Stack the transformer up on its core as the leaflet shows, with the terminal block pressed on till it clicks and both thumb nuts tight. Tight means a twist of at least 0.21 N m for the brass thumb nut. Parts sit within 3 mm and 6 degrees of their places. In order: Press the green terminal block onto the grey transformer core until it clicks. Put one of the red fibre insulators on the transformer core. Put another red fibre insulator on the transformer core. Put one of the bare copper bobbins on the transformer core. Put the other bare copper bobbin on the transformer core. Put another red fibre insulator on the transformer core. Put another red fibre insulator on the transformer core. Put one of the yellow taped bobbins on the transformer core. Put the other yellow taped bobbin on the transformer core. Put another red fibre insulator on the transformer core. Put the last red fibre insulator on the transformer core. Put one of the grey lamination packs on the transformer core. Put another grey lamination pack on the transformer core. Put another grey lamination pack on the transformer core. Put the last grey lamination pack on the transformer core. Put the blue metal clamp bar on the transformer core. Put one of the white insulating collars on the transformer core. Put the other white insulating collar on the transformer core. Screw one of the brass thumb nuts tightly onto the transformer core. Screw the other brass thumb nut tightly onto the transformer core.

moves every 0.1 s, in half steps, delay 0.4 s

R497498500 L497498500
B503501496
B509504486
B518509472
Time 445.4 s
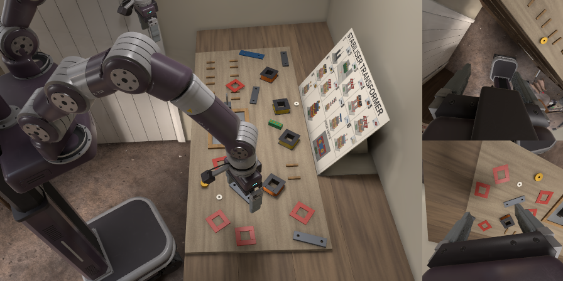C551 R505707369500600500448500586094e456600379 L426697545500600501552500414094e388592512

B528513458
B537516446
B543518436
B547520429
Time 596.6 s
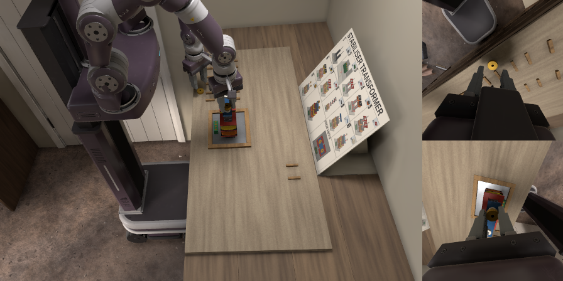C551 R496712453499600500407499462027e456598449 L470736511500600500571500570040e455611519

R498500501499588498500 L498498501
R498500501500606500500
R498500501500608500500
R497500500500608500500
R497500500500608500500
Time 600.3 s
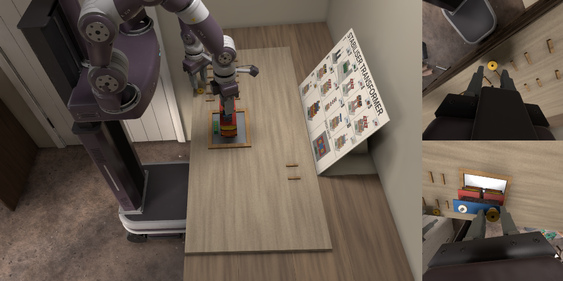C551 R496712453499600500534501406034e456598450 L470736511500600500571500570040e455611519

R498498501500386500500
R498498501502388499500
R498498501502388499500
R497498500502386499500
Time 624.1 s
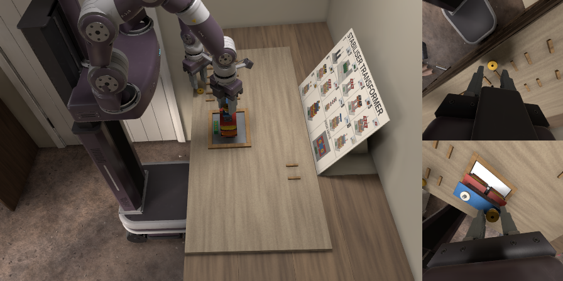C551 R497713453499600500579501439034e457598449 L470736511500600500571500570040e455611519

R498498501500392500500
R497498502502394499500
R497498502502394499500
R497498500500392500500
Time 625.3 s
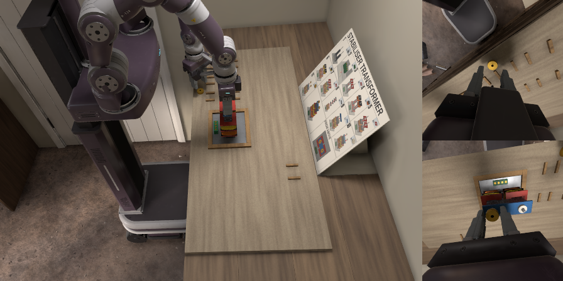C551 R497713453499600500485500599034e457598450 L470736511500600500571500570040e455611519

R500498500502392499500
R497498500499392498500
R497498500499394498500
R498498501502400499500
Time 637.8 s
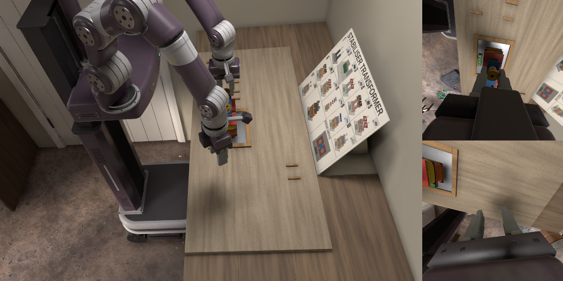C551 R489712404499600500544501410040e453598424 L497711470501600499600499498026e456608504

L495502504500606500500
L495502504500608500500
L496502505502610499500
L496502505502610499500
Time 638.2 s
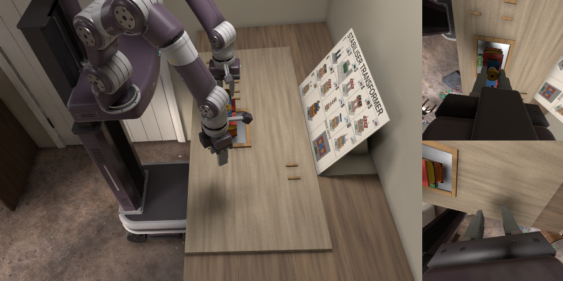C551 R489712404499600500544501410040e453598424 L497711470501600499599499486026e456608504

L496502505502610499500
L496502505501608502500
L496502505501608502500
L496502505502610499500
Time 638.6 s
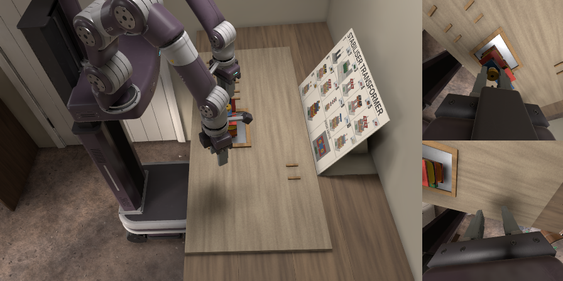C551 R489712404499600500544501410040e453598424 L497711470501600499560498420026e456608504

L496502505502610499500
L496502505503610500500
L496502505503610500500
L498502504502610499500
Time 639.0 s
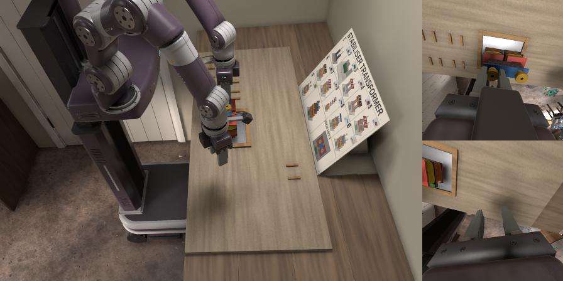C551 R489712404499600500544501410040e453598424 L497711470501600499495499400026e457608504

L499502506502608499500
L498502504502608499500
L498502504502610499500
L498502504502610499500
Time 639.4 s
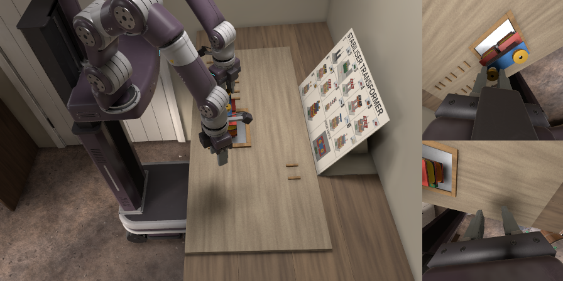C551 R489712404499600500544501410040e453598424 L497711470501600499419500442026e457608504

L498502504502610499500
L498502504502610499500
L498502504502608499500
L498502504502610499500
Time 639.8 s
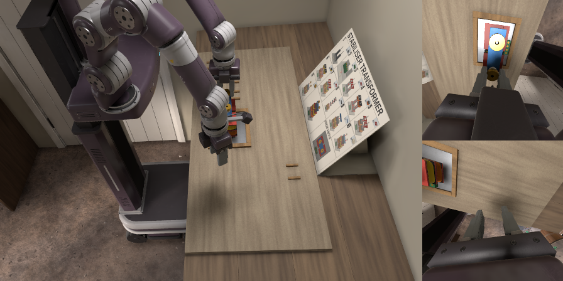C551 R489712404499600500544501410040e453598424 L497711470501600499401501517026e457608504

L498502504500610500500
L497502502500610500500
L497502502500608500500
L497502502500602500500
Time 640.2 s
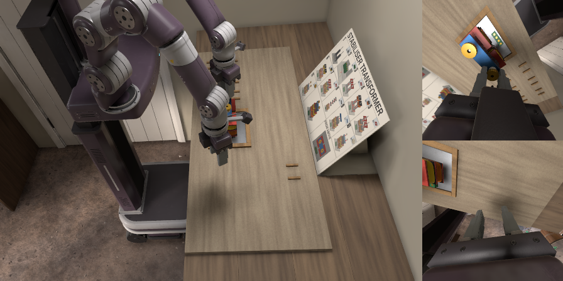C551 R489712404499600500544501410040e453598424 L497711470501600499435501576026e457608504

L497502502499566498500
hold
L497502502500504500500
hold
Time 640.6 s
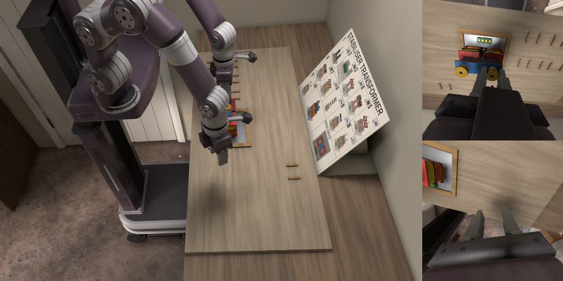C551 R489712404499600500544501410040e453598424 L497711470501600500519500598026e457608504

hold
L497502502500500500510
L497502502500500500508
hold
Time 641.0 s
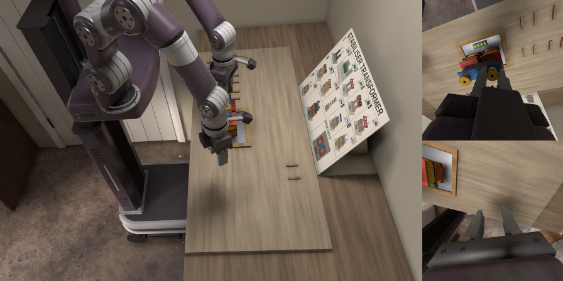C551 R489712404499600500544501410040e453598424 L497711470501600499546500589026e457608504

hold
L498498501500494500500
L500498503500454500500
L500498503500412500500
L500498503500392500500
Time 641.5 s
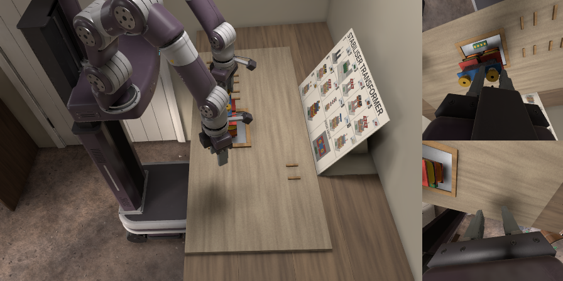C551 R489712404499600500544501410040e453598424 L497712470501600499546500589034e457608504

L497498502500388500500
L497498502500386500500
L497498502500386500500
L500498503500388500500
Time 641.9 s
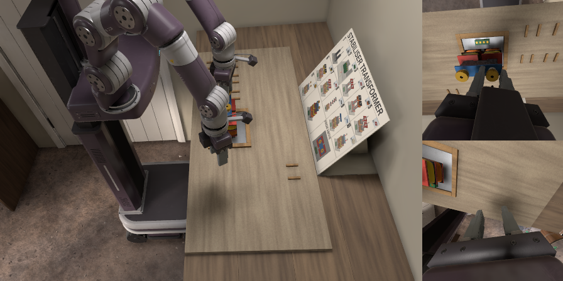C551 R489712404499600500544501410040e453598424 L497712470501600500515500599034e457608504

L500498503500388500500
L498498504500388500500
L497498502500386500500
L497498502500386500500
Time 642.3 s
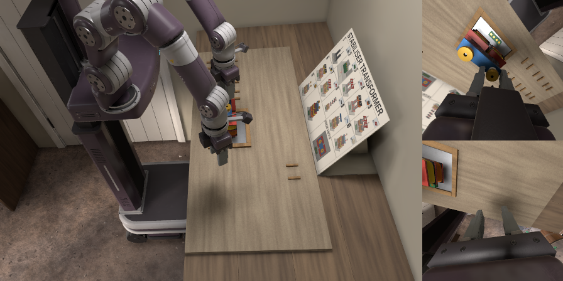C551 R489712404499600500544501410040e453598424 L497712470501600500437501578034e457608504

L497498502500388500500
L497498502500388500500
L498496501500388500500
L498498501500386500500
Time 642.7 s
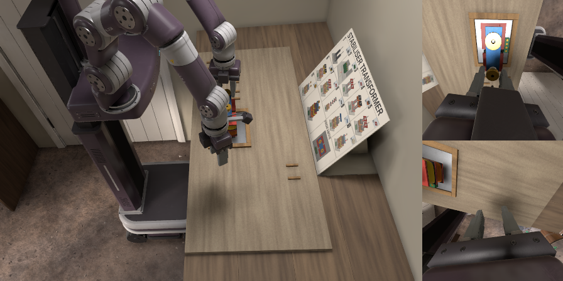C551 R489712404499600500544501410040e453598424 L497711470501600500400501507034e457608504

L497498502500386500500
L497498502499388498500
L498498501499388498500
L498498501500388500500
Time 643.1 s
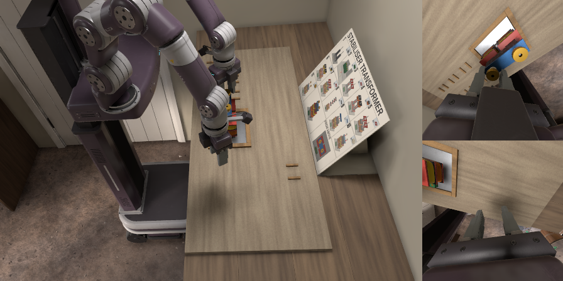C551 R489712404499600500544501410040e453598424 L497711470501600500428500431034e457608504

L497498502500386500500
L497498502500386500500
L498498501499388498500
L500496503499388498500
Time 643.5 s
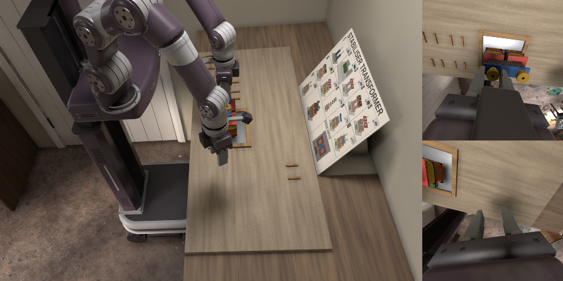C551 R489712404499600500544501410040e453598424 L497711470501600500502500400034e457607504

L498496501499388498500
L498498501500388500500
L498498501500386500500
L498498504499386498500
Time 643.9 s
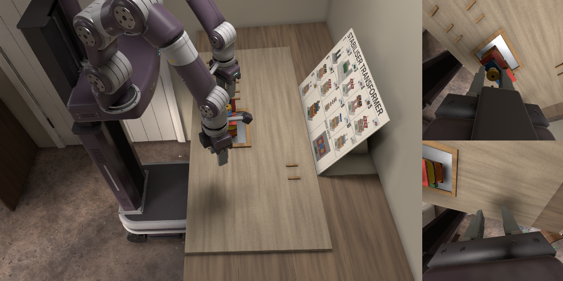C551 R489712404499600500544501410040e453598424 L497711470501600500576499435034e457607504

L497498502499394498500
L497498502500434500500
L498498501500476500500
hold
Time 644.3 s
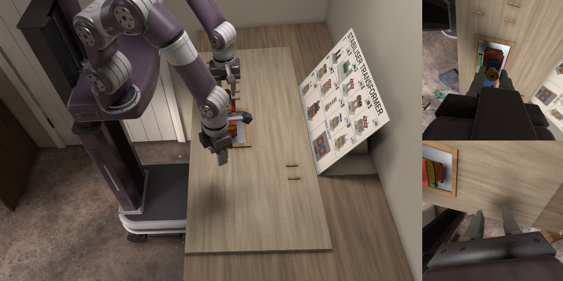C551 R489712404499600500544501410040e453598424 L497711470501600500599499512034e457607504

hold
L497498502500500500466
hold
hold
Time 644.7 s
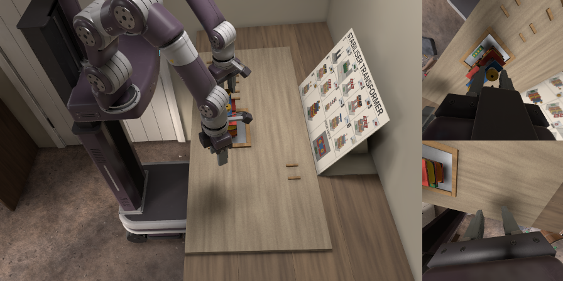C551 R489712404499600500544501410040e453598424 L497711470501600500581499559034e457607504

hold
L500498503500508500500
L500498503500546500500
L500498503500588500500
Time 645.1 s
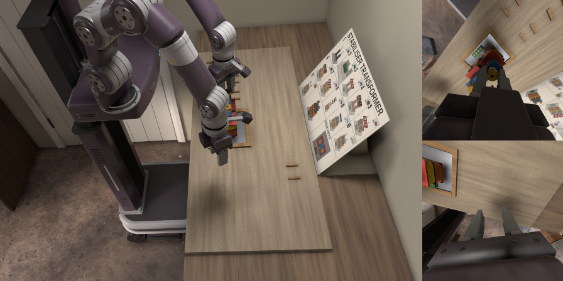C551 R489712404499600500544501410040e453598424 L497711470501600500581499559026e457607504

L500498503500610500500
L498498501500612500500
L498498501500612500500
L498498501500614500500
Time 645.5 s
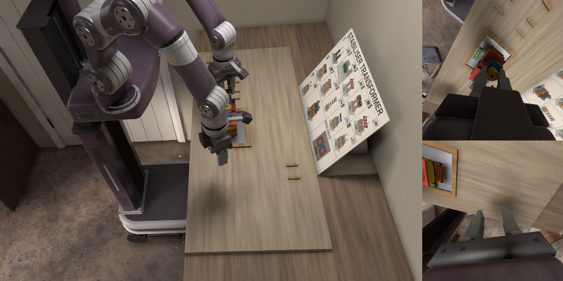C551 R489712404499600500544501410040e453598424 L497711470501600500592499539026e457607504

L498498501500614500500
L498498501500612500500
L498498501500612500500
L498500501500612500500
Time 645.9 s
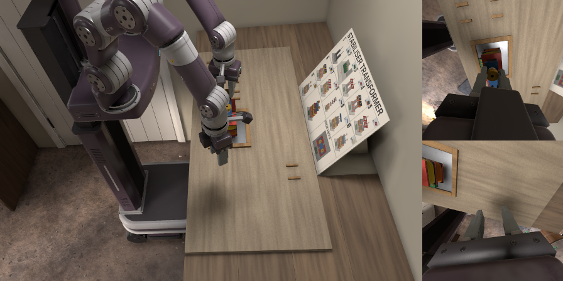C551 R489712404499600500544501410040e453598424 L497711470501600500591499459026e457607504

L497500502500614500500
L497500502501614502500
L497500502501614502500
L497500502500612500500
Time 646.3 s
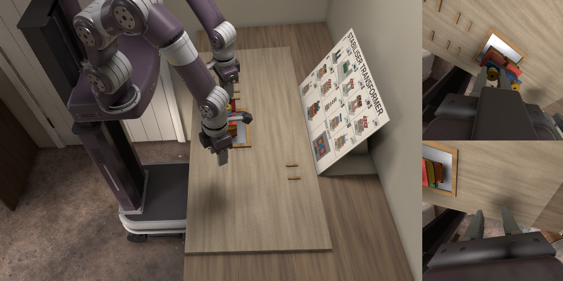C551 R489712404499600500544501410040e453598424 L497711470501600500531499405026e457607504

L497500502500612500500
L497500502502612499500
L497500502502614499500
L497500502500614500500
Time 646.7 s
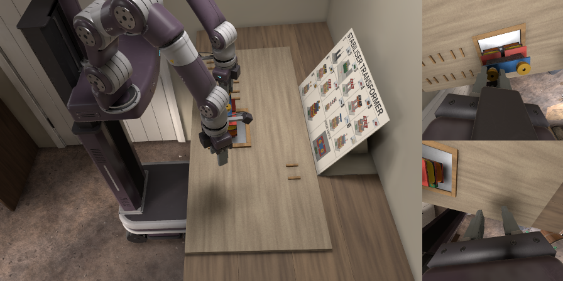C551 R489712404499600500544501410040e453598424 L497711470501600500450500413026e457607504

L497500502500612500500
L497500502500612500500
L497500502500612500500
L498500504500614500500
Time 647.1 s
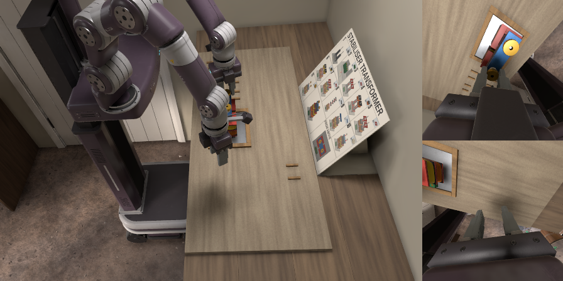C551 R489712404499600500544501410040e453598424 L497711470501600500402501478026e457607503

L498500504500614500500
L498500504500612500500
L498500504502612499500
L498500504502612499500
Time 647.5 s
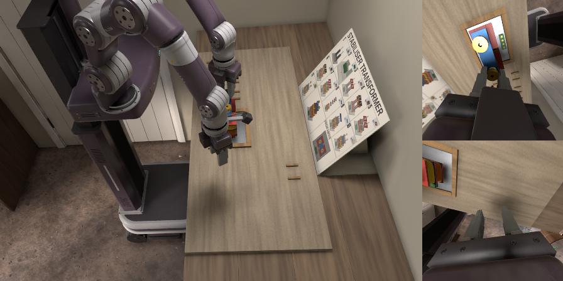C551 R489712404499600500544501410040e453598424 L497711470501600500418501557026e457607503

L498500504500614500500
L498500504500606500500
L498500504500566500500
L498500504500526500500
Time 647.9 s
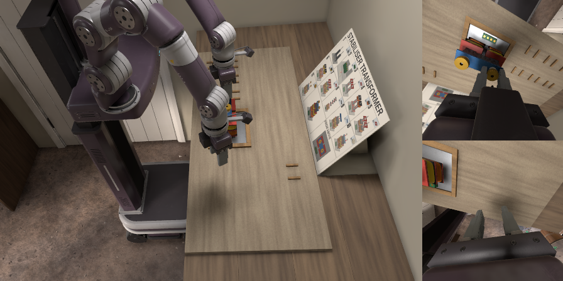C551 R489712404499600500544501410040e453598424 L497711470501600500487500599026e457607504

hold
hold
L498500504500498500510
L498500504500498500508
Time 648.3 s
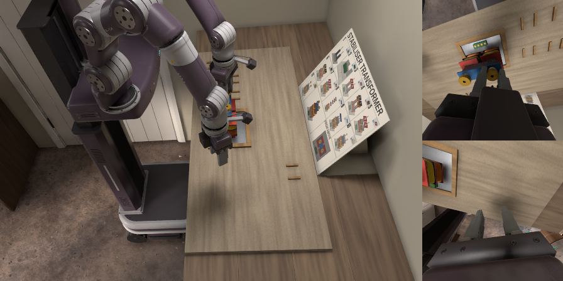C551 R489712404499600500544501410040e453598424 L497711470501600499546500589026e457607504

hold
hold
L498496501500492500500
L497498500500454500500
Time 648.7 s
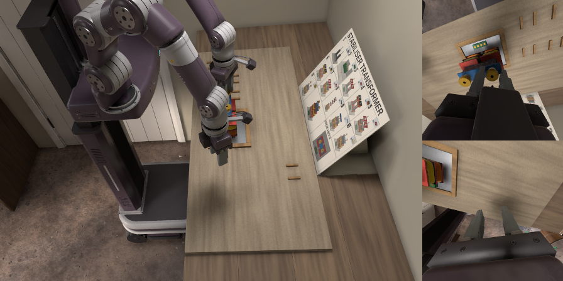C551 R489712404499600500544501410040e453598424 L497711470501600500547500588034e457607504

L497498500500412500500
L498498501500390500500
Re502500499 L498498501500386500500e497506502
L498498501500386500500
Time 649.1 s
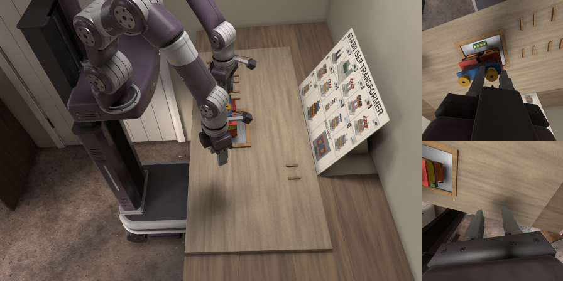C551 R489712404499600500544501410040e453598424 L497711470501600500541500591034e457607504

L497498502500388500500
L497498502500388500500
L498500501500386500500
L498498501500386500500
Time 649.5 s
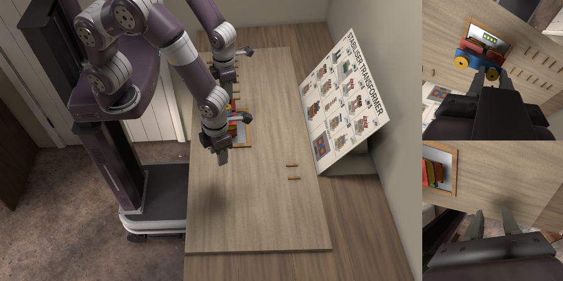C551 R489712404499600500544501410040e453598424 L497711470501600500464501593034e457608504

L498498501500388500500
L498498501500388500500
L498498504500386500500
L498498504500386500500
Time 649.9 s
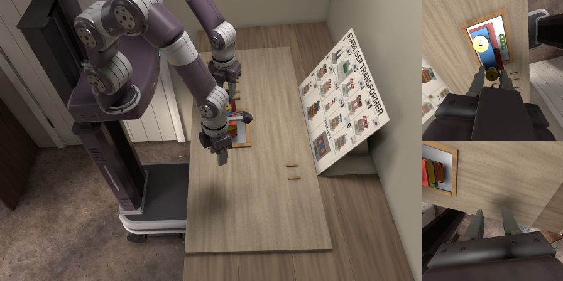C551 R489712404499600500544501410040e453598424 L497711470501600500407501536034e457608504

L498498501500386500500
L498498501500388500500
L498498501500388500500
L498498504499386498500
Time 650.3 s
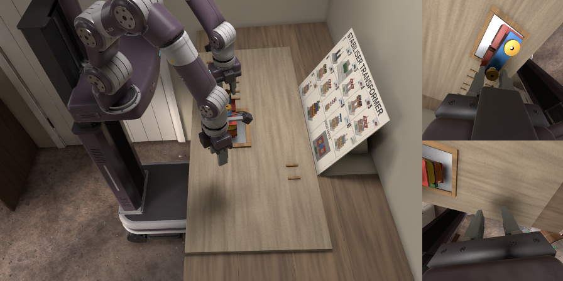C551 R489712404499600500544501410040e453598424 L497711470501600500411501455034e457608504

L500498503499386498500
L497498502500388500500
L497500502500388500500
L498498501499386498500
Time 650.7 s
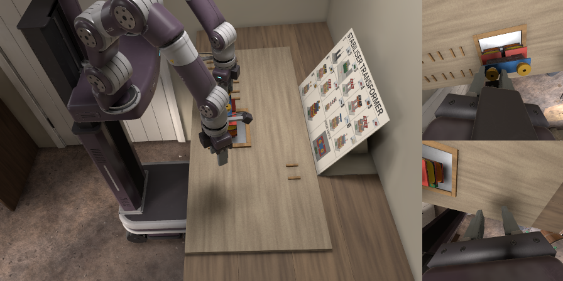C551 R489712404499600500544501410040e453598424 L497711470501600500473500404034e457608504

L498498501499386498500
L497498502500388500500
L497498502500388500500
L500498503499386498500
